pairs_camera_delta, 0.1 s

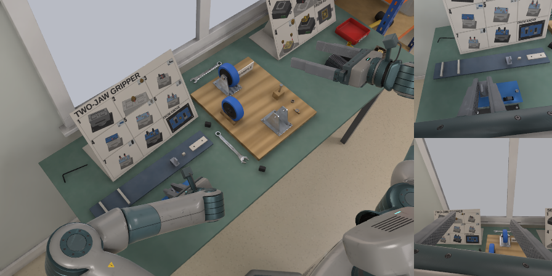R 270 -222 974, -76 -35 54, 65 -46 61, 128. L -112 162 1146, -46 -2 89, 75 -54 38, 18. Base. Camera 1212, 4 -53 -85

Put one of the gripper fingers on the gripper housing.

R: position x=+0 y=+0 z=+0 rotation rx=+0.1 ry=+0.0 rz=+0.0 | L: position x=+0 y=+3 z=+4 grip=-18 | base forward=+0 left=+0 turn_left=+0.0
